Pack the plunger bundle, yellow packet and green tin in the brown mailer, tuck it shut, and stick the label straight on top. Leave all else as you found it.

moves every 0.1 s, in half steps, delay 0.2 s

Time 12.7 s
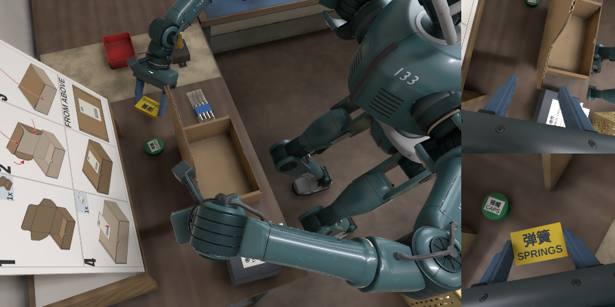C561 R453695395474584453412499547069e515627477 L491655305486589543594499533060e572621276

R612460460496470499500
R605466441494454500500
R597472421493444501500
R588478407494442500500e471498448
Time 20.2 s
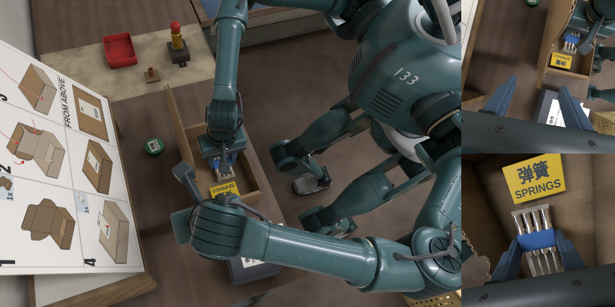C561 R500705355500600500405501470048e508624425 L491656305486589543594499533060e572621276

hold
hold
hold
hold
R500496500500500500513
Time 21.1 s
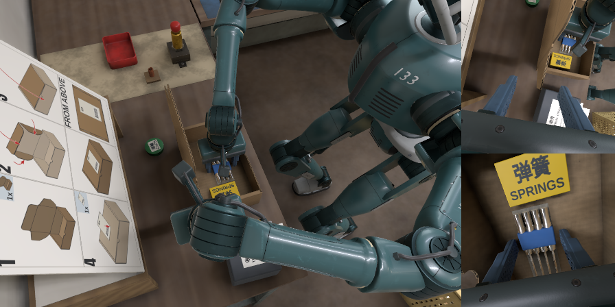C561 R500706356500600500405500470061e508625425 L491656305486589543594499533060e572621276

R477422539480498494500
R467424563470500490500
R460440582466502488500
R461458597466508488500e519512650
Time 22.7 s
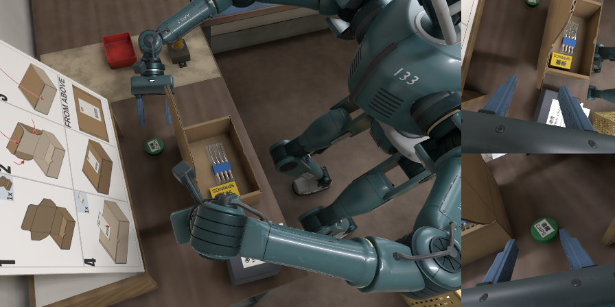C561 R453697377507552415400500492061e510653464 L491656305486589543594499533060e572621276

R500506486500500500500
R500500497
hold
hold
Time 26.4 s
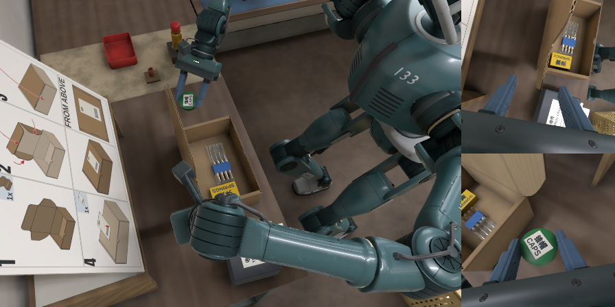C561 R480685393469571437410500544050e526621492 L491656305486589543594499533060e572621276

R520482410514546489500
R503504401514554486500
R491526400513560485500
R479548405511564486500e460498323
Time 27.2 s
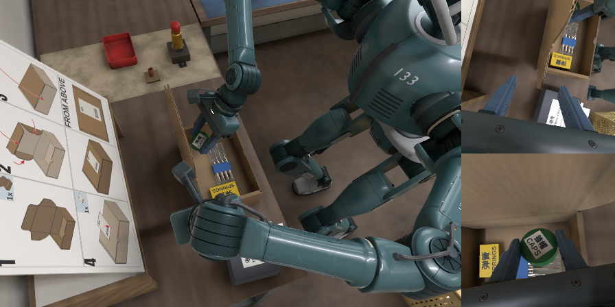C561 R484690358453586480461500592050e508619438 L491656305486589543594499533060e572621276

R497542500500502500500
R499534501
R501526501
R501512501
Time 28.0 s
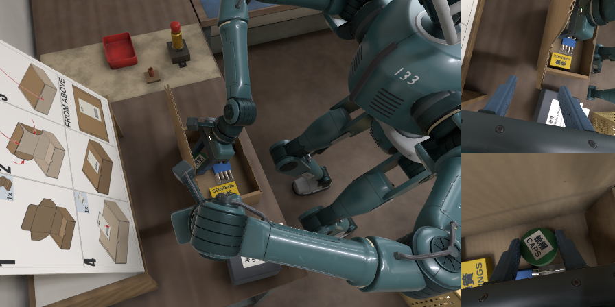C561 R483705356452586483466500594050e507626434 L491655305486589543594500533060e572621276

R499506501501500499513
R499502501
R499492501
R500474500
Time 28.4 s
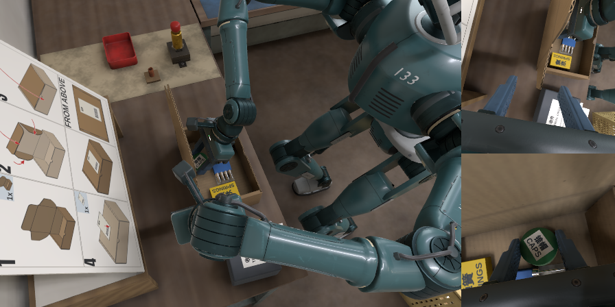C561 R483705356452586483467500594055e507626433 L491656305486589543594499533060e572622276

R511452509500496497500
R528428526501486496500
R534412545501476496500e514438576
R524412561503466494500
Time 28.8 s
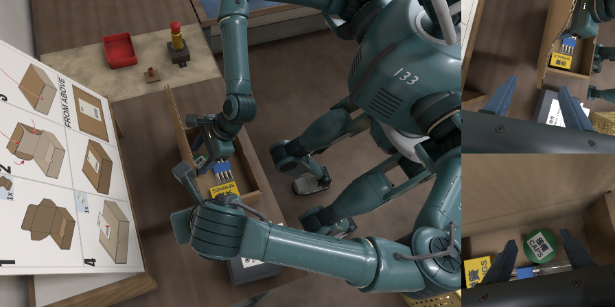C561 R485698358454587482464500593063e507620439 L491656305486589543594499533060e572621276

R502414571503460494500
R480414576503458497500
R466412579503456497500
R461412578503456497500
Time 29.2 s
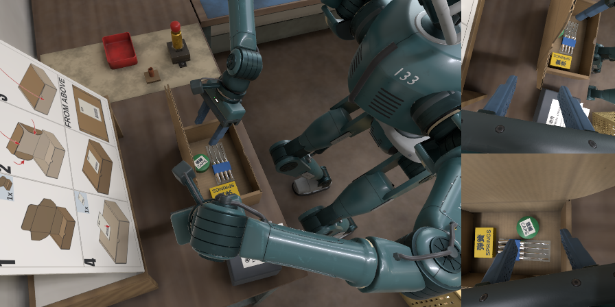C561 R488679371462589473441500581063e513612462 L491656305486589543594499533060e572621276

R459418569503454497500
R459432555501448499500
R459450532500440500500
R458472508500434500500
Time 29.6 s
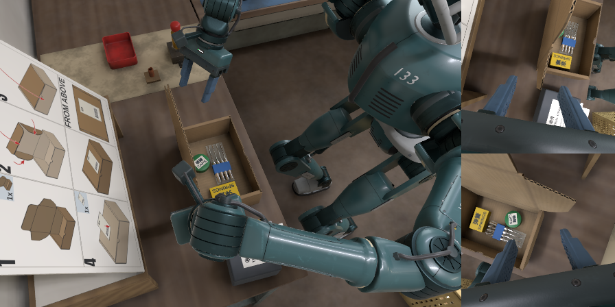C561 R480660387475590463417500556063e519614479 L491655305486589543594499533060e572621276

R458486491499430501500
R459492484497428500500
R459496481499428501500
R459502476500434503500
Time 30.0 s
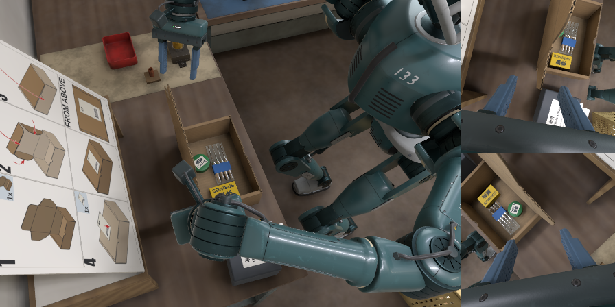C561 R470654388500589455400501503063e514618472 L491656305486589543594500533060e572621276

R468504479500450503500
R483504489499474501500
hold
hold
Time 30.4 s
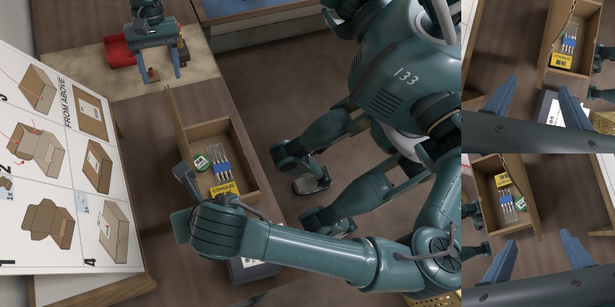C561 R463654384515589457405500467063e509621457 L491656305486589543594499533060e572621276

hold
R509518494501502501460e500498506 L501518510500500500460
R517538486500500500460e500504508 L503536520500500500460
R516546482500500500460e497516506 L501544521500498500460
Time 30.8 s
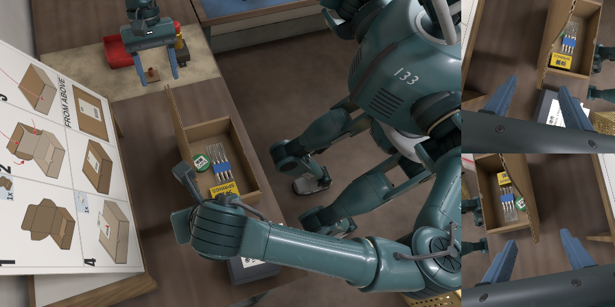C561 R463655384515589457406500467063e509620458 L491656305485589543594500533059e572622275

R510542482500500500460e496516499 L497542520500498500460
R507526487500500500460e497510497 L496526513500500500463
R503510494
L500500500
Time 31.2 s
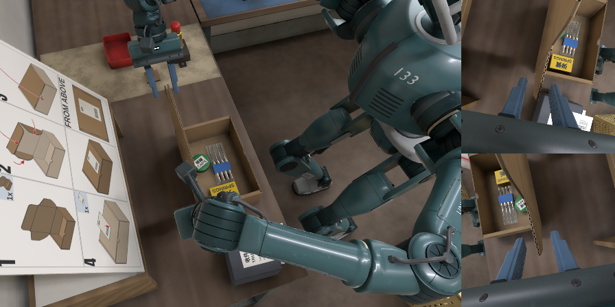C561 R466664380515589457406500467028e509623458 L491665310485589543594499534023e572625275

hold
hold
R500500500500502500500 L501500499500498500500
R504498501500516500500 L504500501501484501500
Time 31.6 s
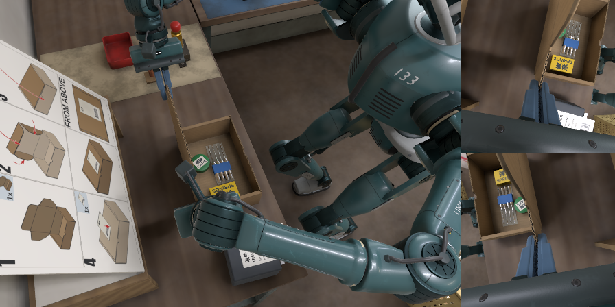C561 R467664380515589457406500467002e509623458 L491665310485589543594499533002e572625275

R510498504500532500500 L508498503501468501500
R516498504500548500500 L513498507500452500500
R518498502500560500500 L515498510500440500500e545474475
R521496499500568500500 L515498513500432500500e543468480
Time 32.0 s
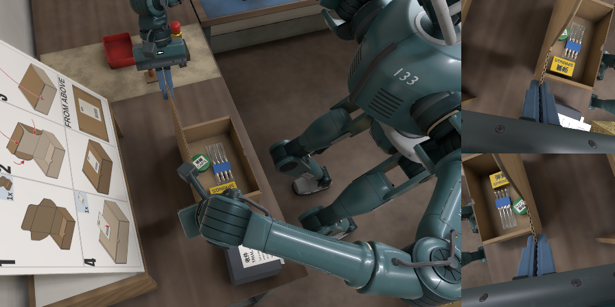C561 R468664380508589455402500483002e511622465 L492665311479589540588500548002e577624271

R524496496500572500500 L515498516500428500500e531470489
R523498492501574499500 L513500518500424500500
R521498490500574497500 L511500520500424500500
R521500487500574497500 L508500523500426497500
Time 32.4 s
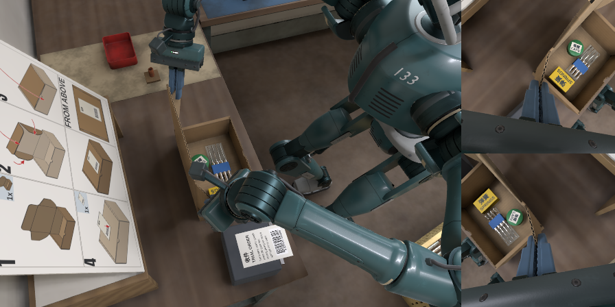C561 R473664380484589457406499533002e515615471 L495665314461589524553500585002e584618268

R518500485500574497500 L506500523500426497500
R516500482500570497500e502452445 L503502523501430499500
R514498483500566500500 L500502523501434501500
R514500486497556503500 L503502520500444506500
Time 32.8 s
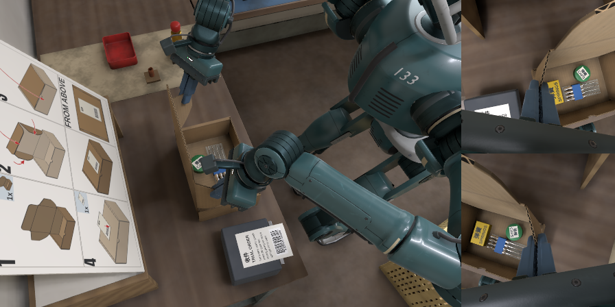C561 R477664376464589471437500578002e516606463 L497665319454589500500500600002e579610274

R517504492494546508500 L508506517497456511500e480474531
R525510500490532521500 L518512516493468524500
R532514507486520534500 L528518514488480537500
R537522512483510539500 L534524512487490544500
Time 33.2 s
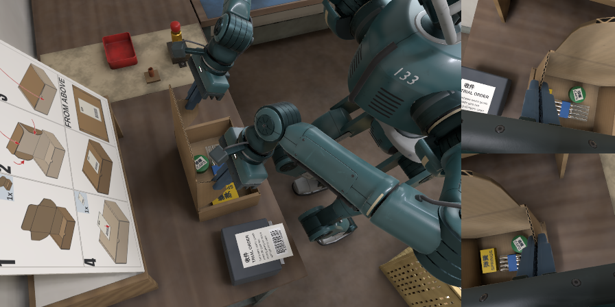C561 R480665374450585485471500596002e517600455 L498665323452586481463500593002e575604281

R538526513483504542500 L535528510484496547500
R535532513486500542500 L534534509483498545500
R530534513487498541500e480526463 L532536507483500542500
R525534511487498538500e478534452 L525536506484502538500
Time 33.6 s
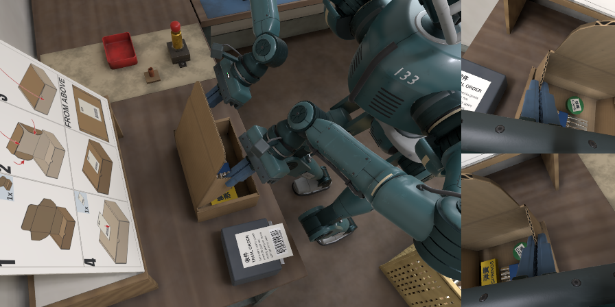C561 R488670376425563479475503597002e515601452 L505670326428563471459496591002e573606281

R523530509488498534500e478542449 L521532504484502535500
R517526509491496528500e482542456 L517528503486502528500e457532531
R513522507496494521500e487530465 L513522501487504521500e462502546
R507512504497496511500e494516480 L506512500491502511500e474488537
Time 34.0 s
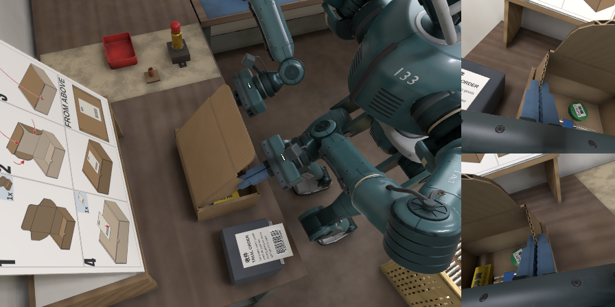C561 R493677379410534472471503596002e511609441 L511678328412535467463496593002e564614286

Re499504496 Le490494515
hold
hold
R504500501499498499540
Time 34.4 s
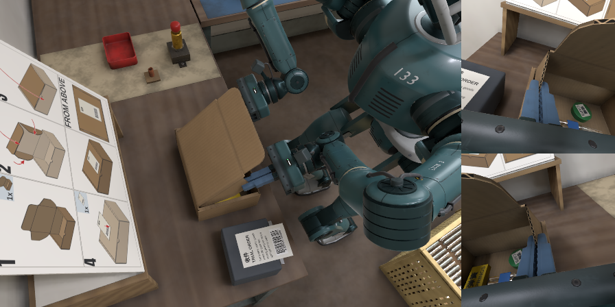C561 R494679379409529470469502595002e510611438 L512679328410529468465497594002e561612291

R508500503499498499540
R517496506499500499540
R521492507500500497540
R518486502506496480533
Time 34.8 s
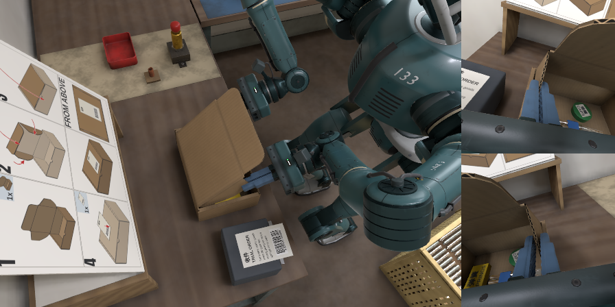C561 R495678380409529470469502595018e510611438 L512680328410530467465497594002e561612291

R511480494514492463500
R501474493523482458500e541428587
R497466494529470461500e546442604
R506452506533456473500e552462615
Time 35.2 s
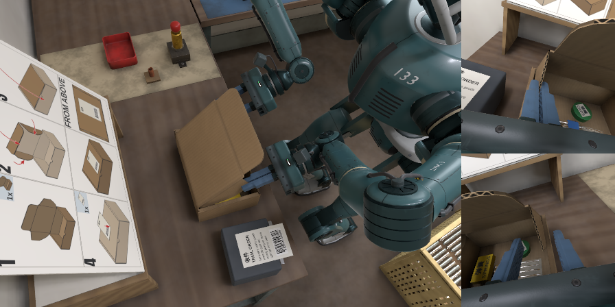C561 R499675380417547469465501594054e515601450 L512680328411530467465497593002e561612291

R518442516535444485500e563462606
R527440513538440493500
R527442504540442497500
R527444493542444500500e532474516
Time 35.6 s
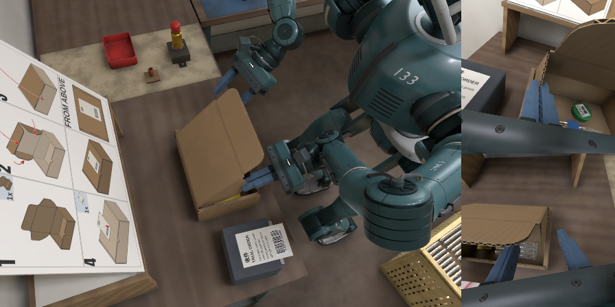C561 R501664381440569460435487575055e528592471 L512680328411530467465497593002e561612291

R528444480547446502500e511478483
R530448465551448506500e506466446
R530450454552450510500
R514462444549454513500
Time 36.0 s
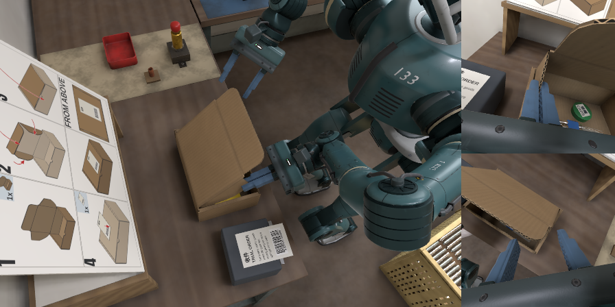C561 R507652379456582464412468535055e533585468 L512680328411530467465497593002e561612291

R489476438545456514500
R454496430539460517500
R431512427532466519500
R459528456518478513500
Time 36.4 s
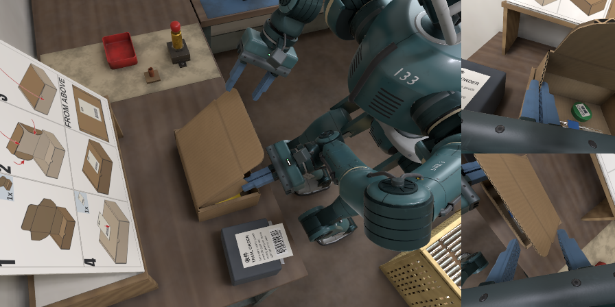C561 R507645366457588480412454490055e531581447 L512680328411530467465497593002e561613291

R506536492506492506500
R527534510e506494497 L500498500
R527532510e507492499
R521538507
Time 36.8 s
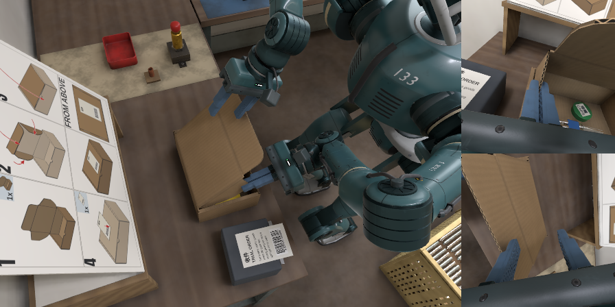C561 R502650359453587485417450473055e529582439 L512680328411530467464498593002e561613291

R517544506
R513548504
R507546501
R500542500
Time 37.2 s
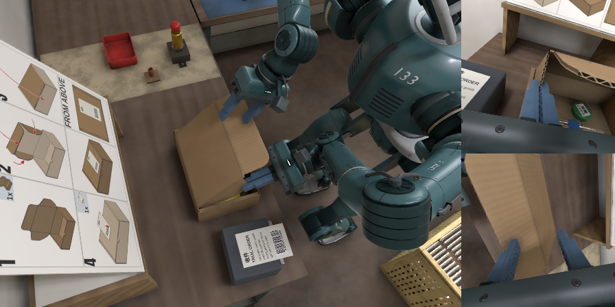C561 R506658360452586484418449474055e528583438 L512680328410529467465498594002e561613291

R497536500
R497526500
hold
R504496501
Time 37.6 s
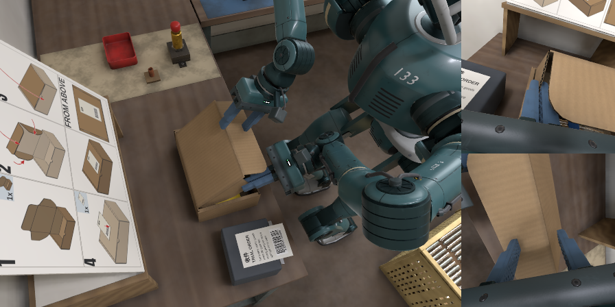C561 R506665360452586484418450474055e527585435 L512680328410529467465498594002e561613291

R508480503
R506466503
R501464501
R499476501
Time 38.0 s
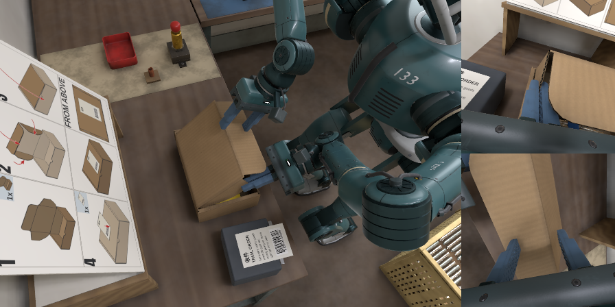C561 R507662360452587485418450474055e528584437 L512680328410529467465497593002e561613291

hold
hold
hold
L500500500499500501520
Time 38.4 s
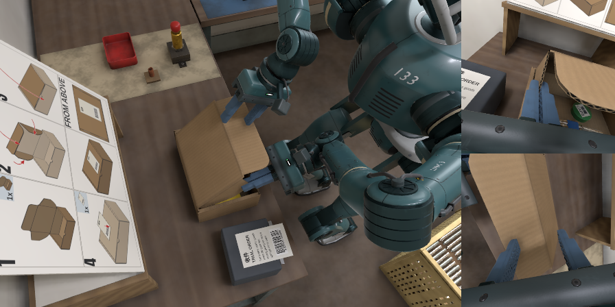C561 R507658360453587485417450474055e528583438 L512680328411530467464497593002e561612291

hold
hold
hold
hold
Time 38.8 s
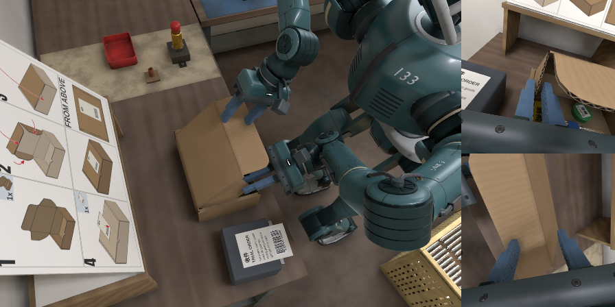C561 R507658360452587485417450474055e528583438 L512679328410529467465498593022e561613291

hold
L517496500501496499500
L548486500506488494500
L564480485510476487500e513490487
L551484455516464479500e533484468
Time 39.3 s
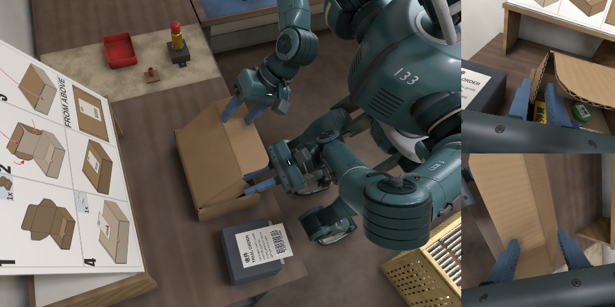C561 R507658360453587485417450474055e528583438 L515679328411530465462497593022e561613291

L526486432520464472500
L502482425521484465500
L482476431521510462500
L464470440521534465500
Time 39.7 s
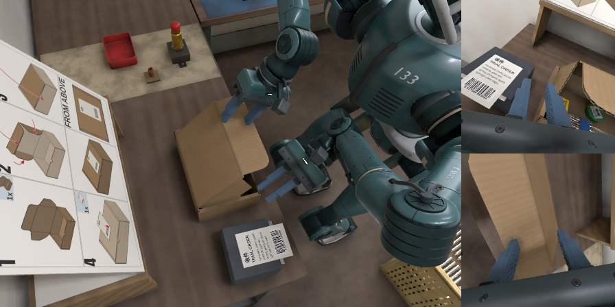C561 R507658360453587485417450474055e528583438 L524675318428550452442495581022e575608278

L448464453517550472500
L435460469510558482500
L427460483504562490500e541504488
Re506496497 L419464495499566499500e507500499
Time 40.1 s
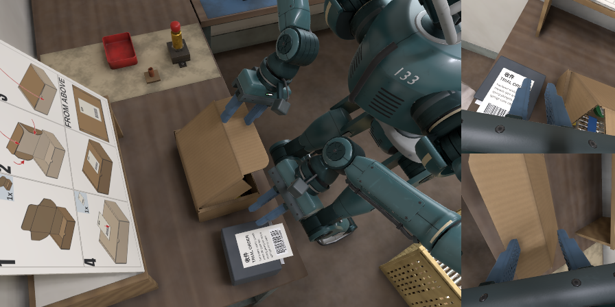C561 R507658360452587485417450474055e528583438 L515669306433572479465495593022e601609264

L419474509494566503500e479504504
L425496526492566500500e452508511
L430524546490566496500
L435550565487564490500
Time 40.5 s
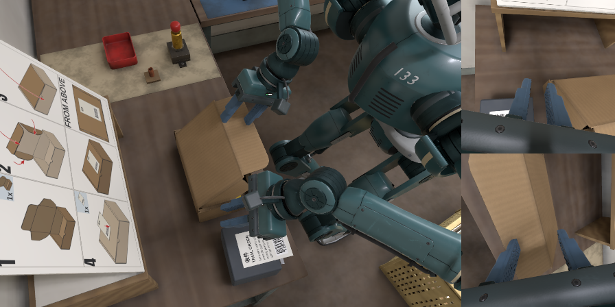C561 R507658360452587485417450474055e529582438 L498662306432573511512496599022e598609265

L442568577485564487500
L446574582486564486500
L447576583485562484500
L447576580483562486500
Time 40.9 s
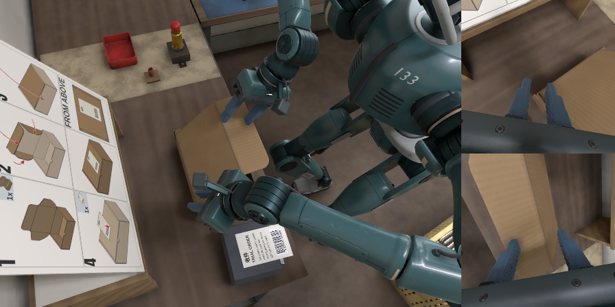C561 R507658360452587485417450474055e529582438 L484672319449579533556502583022e576618273

L450570575485560487500
L459558561487550490500
L466548551490540493500
L473542541492534494500
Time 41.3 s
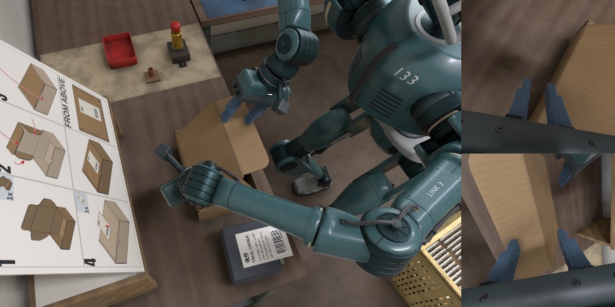C561 R507658360453587485417450474055e529582438 L472688335475588541587501550022e555631293

L496536530494520497500
L515528513
L517514503
L508504500500500500500
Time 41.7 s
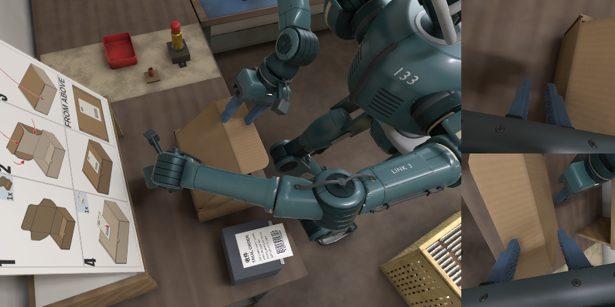C561 R507658360453587485417450474055e529582438 L469696343487591540595500532022e549637303

hold
R499500499
hold
L500500500
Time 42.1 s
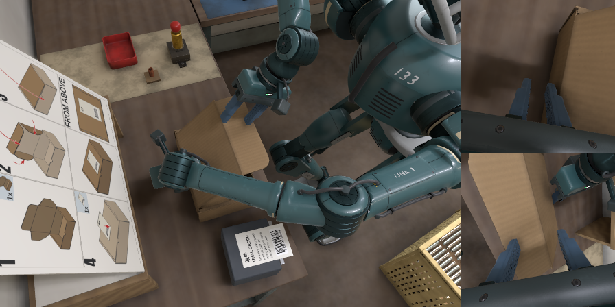C561 R507658360452587485417450474055e529582438 L471697344487591540595500532022e550637302

R500504500
R501516501500498500500
R501528501500496500500
R496536501
R490540499
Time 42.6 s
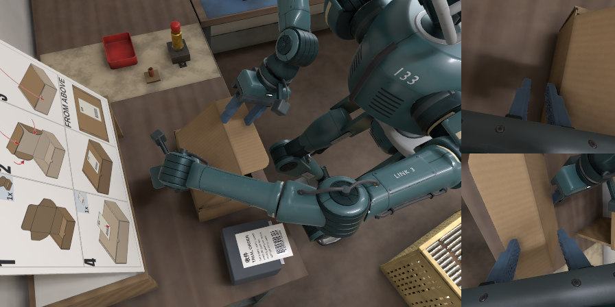C561 R507660360453587484418450473055e528583438 L471697344487591540595500532022e550637302

R486542497
R482540496
R483546497
R486550497
